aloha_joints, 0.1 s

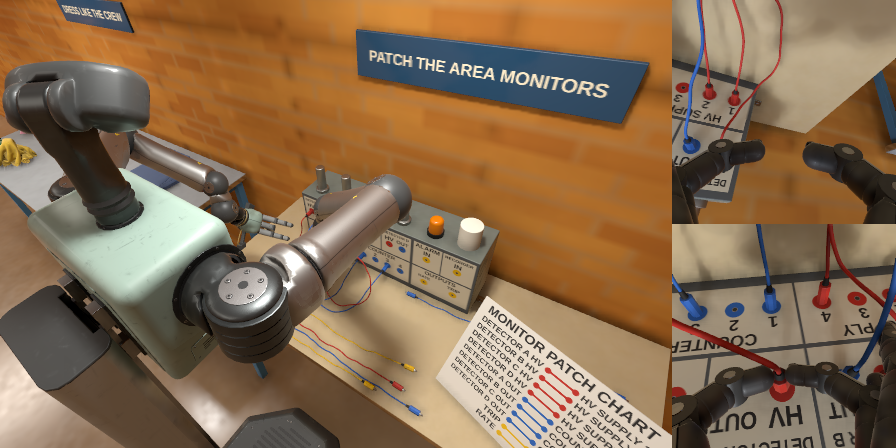R joints 87 6 -126 86 -41 -36 75, 627 8 172, 60 7 -80, -5 100 6, 7, tips 0 -17 130, 23 78 146, 0 9 132, -23 78 145. L joints 84 58 -119 126 -49 -56 71, 487 282 212, 56 12 -82, -27 96 -5, 27, tips 0 23 129, 23 -100 131, 0 -22 130, -23 -103 129. Torso joints 926. Base. Camera -71 -537 1071, 55 49 -68, 59 -80 -9
[1.461, 1.012, -2.074, 2.203, -0.847, -0.973, 1.233, 0.21, 0.000, 0.023, 0.129, 0.023, -0.100, 0.131, 0.000, -0.022, 0.130, -0.023, -0.103, 0.129, 1.510, 0.103, -2.193, 1.495, -0.724, -0.632, 1.304, 0.06, 0.000, -0.017, 0.130, 0.023, 0.078, 0.146, 0.000, 0.009, 0.132, -0.023, 0.078, 0.145, 0.926, 0.000, 0.000, 0.000]

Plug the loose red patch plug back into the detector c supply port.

[1.461, 1.013, -2.074, 2.203, -0.847, -0.973, 1.233, 0.22, 0.000, 0.024, 0.129, 0.023, -0.104, 0.128, 0.000, -0.022, 0.131, -0.023, -0.103, 0.129, 1.510, 0.103, -2.192, 1.488, -0.720, -0.628, 1.299, 0.00, 0.000, -0.006, 0.123, 0.023, 0.079, 0.145, 0.000, -0.008, 0.121, -0.023, 0.078, 0.145, 0.926, 0.000, 0.000, 0.000]
